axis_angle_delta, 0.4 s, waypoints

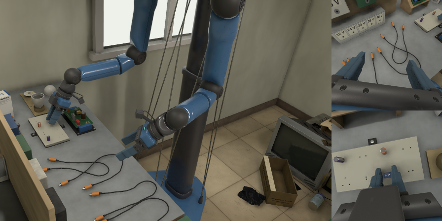R 531 -273 35, 50 -5 -87, -10 -100 0, 23. L 481 198 170, 59 -50 -64, -72 -68 -13, 94. Base. Camera 1019 887 901, -61 -58 -54, -73 67 11

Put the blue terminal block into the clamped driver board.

right position: 0.0 0.0 0.3; rotation: -0.18 0.16 -0.97 0.1; gripper: 1.1
left position: 0.0 0.0 0.0
base: 0.0 0.0 0.0
